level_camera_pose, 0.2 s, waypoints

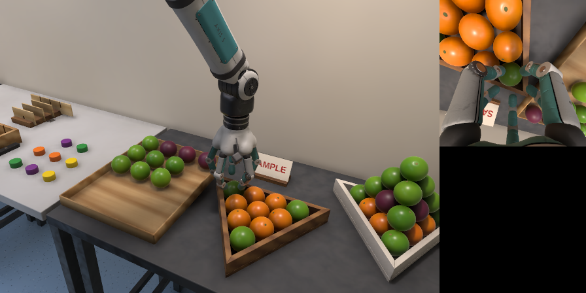R 49 478 688, 0 100 0, -59 0 81, 54, tips 0 -35 147, 33 -11 147, 21 28 146, -21 28 147, -34 -10 146. Base. Camera 1404, 2 49 87, 100 -4 0
R512620422500600500441500581054t500500500i500500500m500500500r500500500l500500500 B500500500

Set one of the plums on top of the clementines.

R509614430500600500436500577056t500499500i502499500m501502500r499501500l500499500
